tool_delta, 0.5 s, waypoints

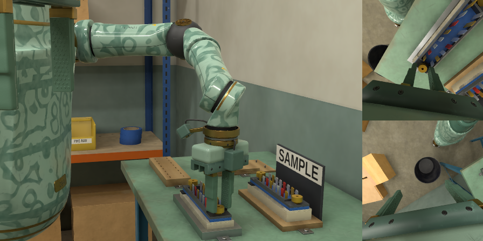R -130 47 418, 0 100 0, 14 0 99, 110. L 75 322 854, -1 100 -1, 76 1 65, 30. Base. Camera 384, 0 18 98, 100 -1 0

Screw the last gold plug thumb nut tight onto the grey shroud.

R500500500 L500500500500500506470
